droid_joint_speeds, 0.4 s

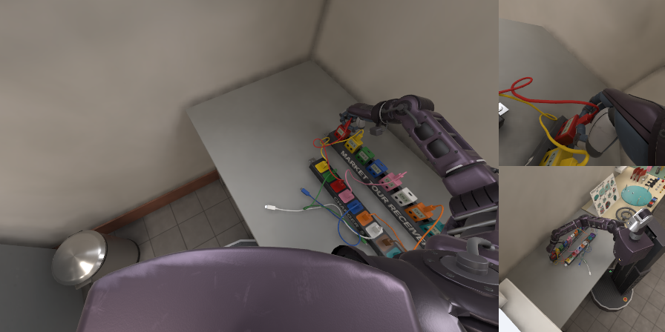R joints 34 57 -38 78 -97 49 151, 535 -328 897, 3 5 -100, 86 50 5, 2, tips 12 29 90, 16 50 93, 5 37 53, -8 36 47, -19 35 42. Torso joints 734. Base. Head 0 63. Camera 113 -2 1435, 45 0 -89, 0 -100 0

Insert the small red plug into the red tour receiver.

[-0.02, 0.01, -0.01, 0.04, -0.10, -0.06, 0.17, 1.00, 0.000, 0.000, 0.000, 0.000, 0.000, 0.000, 0.000, 0.000, 0.000, 0.000, 0.000, 0.000, 0.000, 0.000, 0.000, 0.000, 0.000, 0.000, 0.000, 0.00, 0.00]
